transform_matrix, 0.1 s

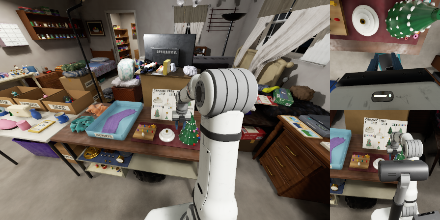R 525 -37 206, -1 -1 -100, -14 -99 1, 36. Camera 11 137 715, 81 -12 -57, -14 -99 0
matrix: 0.990 -0.141 -0.012 0.525 -0.142 -0.990 -0.010 -0.037 -0.010 0.011 -1.000 0.206; gripper: 0.036

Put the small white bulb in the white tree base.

matrix: 0.984 -0.176 -0.002 0.550 -0.176 -0.984 -0.002 0.013 -0.002 0.002 -1.000 0.193
